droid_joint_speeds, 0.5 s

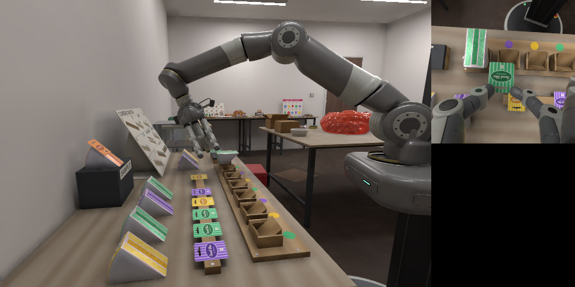R joints 11 46 8 62 -53 116 -149, 641 -108 905, -39 -12 -91, -31 95 1, 25, tips 0 -27 176, 30 116 165, 0 22 178, -30 115 165. Torso joints 619. Base. Camera 453 681 1071, 18 -96 -19, -98 -18 -1

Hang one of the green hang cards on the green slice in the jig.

[0.16, 0.00, -0.04, 0.02, 0.00, -0.08, -0.14, 0.86, 0.000, 0.000, 0.000, 0.000, 0.000, 0.000, 0.000, 0.000, 0.000, 0.000, 0.000, 0.000, 0.000, 0.000, 0.000, 0.000]
